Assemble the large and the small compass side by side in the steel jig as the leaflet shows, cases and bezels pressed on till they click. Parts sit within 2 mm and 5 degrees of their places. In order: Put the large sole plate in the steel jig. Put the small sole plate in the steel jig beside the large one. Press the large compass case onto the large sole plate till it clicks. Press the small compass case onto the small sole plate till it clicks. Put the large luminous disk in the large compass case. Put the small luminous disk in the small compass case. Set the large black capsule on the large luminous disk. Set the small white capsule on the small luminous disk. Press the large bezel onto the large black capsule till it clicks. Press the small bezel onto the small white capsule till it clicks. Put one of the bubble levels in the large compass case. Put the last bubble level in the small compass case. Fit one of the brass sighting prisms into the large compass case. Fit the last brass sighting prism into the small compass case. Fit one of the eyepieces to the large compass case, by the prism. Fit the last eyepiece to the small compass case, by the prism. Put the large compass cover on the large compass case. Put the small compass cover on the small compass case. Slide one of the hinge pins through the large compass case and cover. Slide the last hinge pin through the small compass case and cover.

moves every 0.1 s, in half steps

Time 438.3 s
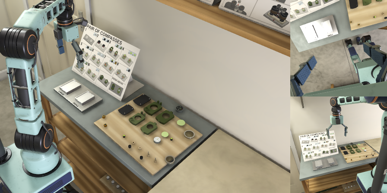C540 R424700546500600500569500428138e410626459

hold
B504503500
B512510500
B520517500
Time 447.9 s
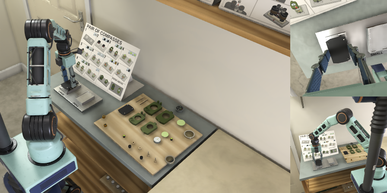C540 R404768594500600500572500431059e405650520

R501514502
R500516500
R500512500
R500508500
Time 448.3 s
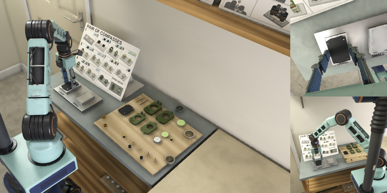C540 R404771594500600499572499431059e405651522

R500506500498500501500
R500504500
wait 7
R502504499
hold
hold
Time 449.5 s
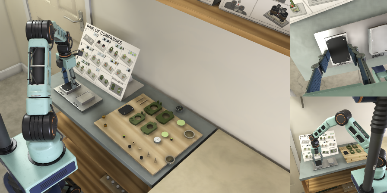C540 R404772594500600499572500431059e406652522

hold
hold
hold
R501504497
hold
hold
hold
R500500500500500500500
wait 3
R500500500500500500510
R500500500500500500508
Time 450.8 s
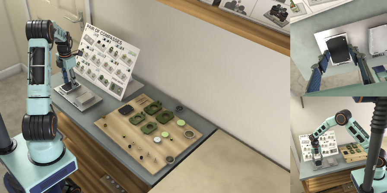C540 R404772594500600499572500431064e406652522

hold
hold
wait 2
R502492499
R503478497499500498507
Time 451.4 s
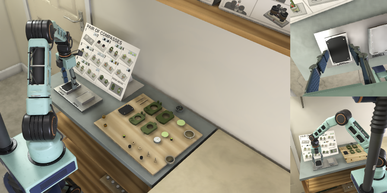C540 R404771594500600499572500431067e406651522

R512458491
R522446485
R551462470498502501500
R577484456
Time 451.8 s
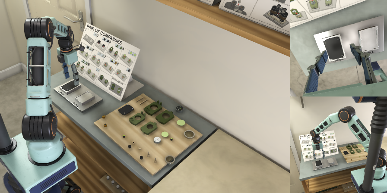C540 R410762591501600499572499431074e408646516

R589498452
R590500449500500500500
R588500450500502500500
R588500450
